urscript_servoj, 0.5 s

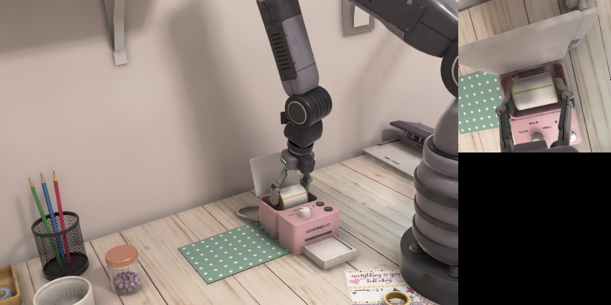R joints 12 52 143 17 -34 17, 306 -97 73, 26 -22 -94, -70 -71 -3, 53. Camera 82 801 538, 33 -87 -37, -94 -31 -10
servoj([0.2054, 0.9027, 2.4937, 0.3019, -0.5894, 0.2999])
rq_move(108)

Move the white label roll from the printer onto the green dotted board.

servoj([0.1816, 0.7485, 2.5167, 0.3962, -0.4640, 0.2184])
rq_move(132)
